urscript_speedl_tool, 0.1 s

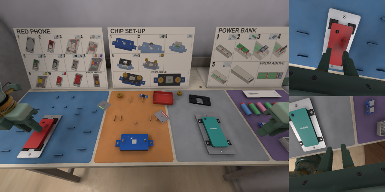R 377 337 158, 0 100 0, 100 0 1, 21. L -408 395 197, 0 100 -1, 100 0 1, 28. Base. Head 0 48. Camera 452, 0 74 67, 100 0 0

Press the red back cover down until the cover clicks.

speedl(in_tool([0.000, 0.000, 0.000, 0.00, 0.00, 0.00]), a=5) # right
rq_move(207) # right
speedl(in_tool([-0.055, -0.001, -0.156, 0.00, 0.00, 0.00]), a=5) # left
rq_move(161) # left
set_base([0.000, 0.000, 0.00])
set_head([0.00, 0.00])
